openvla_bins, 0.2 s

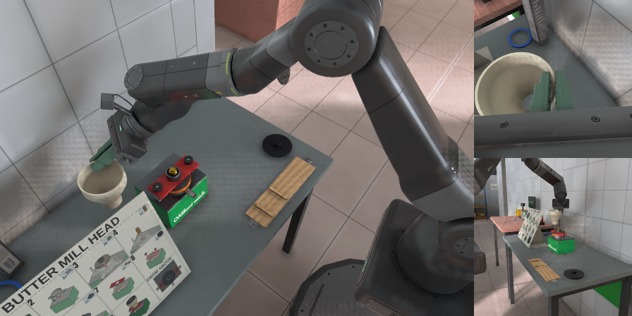R -305 10 783, -76 59 29, -37 -74 56, 6. Base. Camera 868, 3 -62 -78

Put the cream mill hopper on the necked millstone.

158 110 137 128 137 140 0 128 128 128
